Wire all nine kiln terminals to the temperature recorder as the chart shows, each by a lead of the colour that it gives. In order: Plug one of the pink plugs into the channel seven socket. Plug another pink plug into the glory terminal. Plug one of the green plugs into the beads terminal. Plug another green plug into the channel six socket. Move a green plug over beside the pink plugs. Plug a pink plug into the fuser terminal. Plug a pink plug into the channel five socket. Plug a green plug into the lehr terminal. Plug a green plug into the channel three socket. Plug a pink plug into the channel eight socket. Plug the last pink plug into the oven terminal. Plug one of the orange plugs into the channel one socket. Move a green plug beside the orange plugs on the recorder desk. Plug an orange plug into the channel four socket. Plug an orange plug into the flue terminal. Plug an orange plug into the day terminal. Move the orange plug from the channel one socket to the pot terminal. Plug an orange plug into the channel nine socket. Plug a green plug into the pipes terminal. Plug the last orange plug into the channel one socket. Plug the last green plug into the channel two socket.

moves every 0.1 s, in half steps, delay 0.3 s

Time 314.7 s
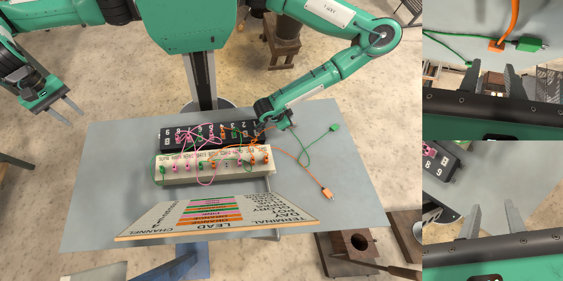C564 R384628335520597484435501424038e314592415 L581695365572567515480500598038e616607381

L508522505
L506514503
L504508500
hold
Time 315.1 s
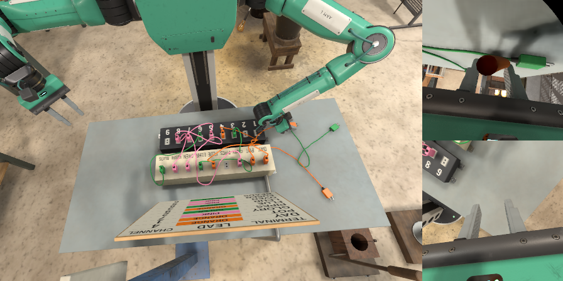C564 R384628335520597484435501424038e314592415 L584703366575565514482500598038e614611380

hold
L502502502500500500462
hold
L502502500498500502500
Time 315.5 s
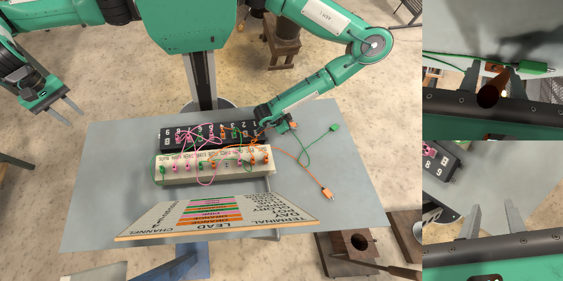C564 R384628335520597484435501424038e314592415 L584704366575565514482500598038e614612380

hold
hold
hold
L496474496
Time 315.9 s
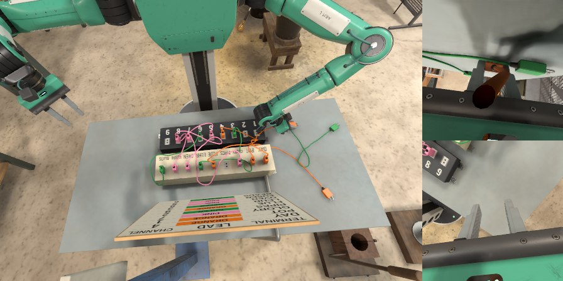C564 R384628335520597484435501424038e314592415 L584704366575565514482500598024e614612380

L487446489498500504500
L466426479497500516500e514454505
L445418469495502528500e514446505
L429420461495504538500
L419426459494504542500
